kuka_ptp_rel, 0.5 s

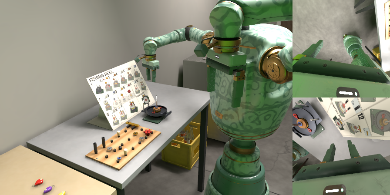R joints 83 100 -85 117 -122 100 -32, 311 -501 168, 0 0 -100, 31 -95 0, 40. L joints -3 132 18 105 164 -102 55, 390 372 401, 0 0 -100, 0 -100 0, 110. Torso joints 365. Base. Camera 776 941 670, -26 -89 -38, -95 30 -4

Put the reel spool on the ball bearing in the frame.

R: PTP_REL {A1 4.73, A2 4.74, A3 -7.32, A4 -0.73, A5 0.05, A6 -2.90, A7 28.57}
